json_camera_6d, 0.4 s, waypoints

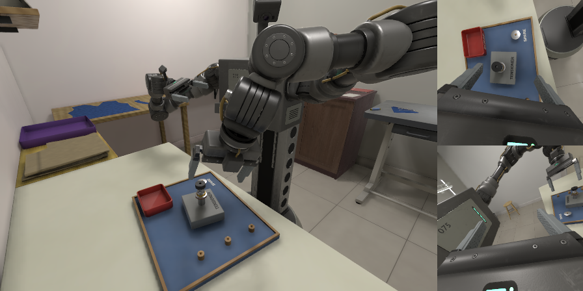R -88 -206 796, 81 29 -51, -57 59 -58, 110. L -3 70 484, -28 65 70, 95 11 28, 110. Camera 388, -3 -91 -42
{"right": {"position": [-0.088, -0.206, 0.796], "rotation": [-0.130, -0.757, -0.640, -0.570, 0.586, -0.576], "gripper": 0.110}, "left": {"position": [-0.003, 0.070, 0.484], "rotation": [-0.109, -0.749, 0.654, 0.953, 0.108, 0.282], "gripper": 0.110}}

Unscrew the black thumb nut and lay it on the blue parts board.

{"right": {"position": [-0.088, -0.206, 0.796], "rotation": [-0.130, -0.757, -0.641, -0.568, 0.587, -0.577], "gripper": 0.110}, "left": {"position": [-0.047, 0.034, 0.472], "rotation": [0.059, -0.441, 0.896, 0.998, 0.016, -0.058], "gripper": 0.110}}
